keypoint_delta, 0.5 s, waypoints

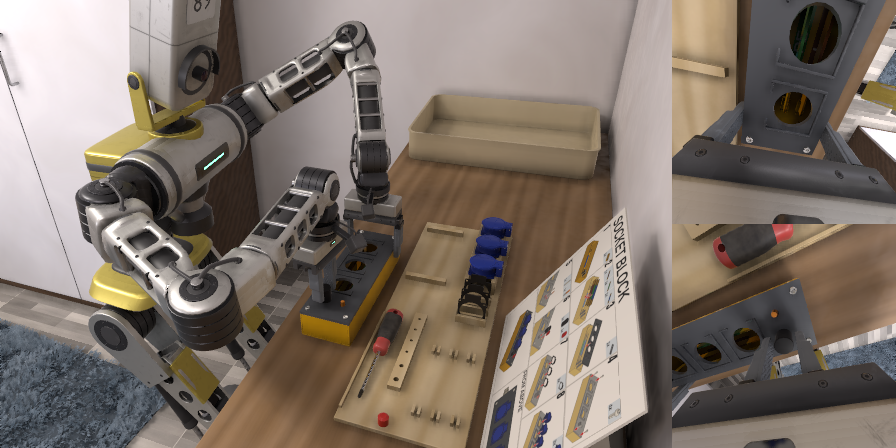R -45 624 815, 1 100 0, -50 0 -86, 31. L 56 662 1009, 0 100 0, -92 0 39, 96. Base. Camera 707, -2 51 86, 100 4 0

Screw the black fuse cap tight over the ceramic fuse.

R501500499443500498554500503 L500499499536500486463501517 B500500500
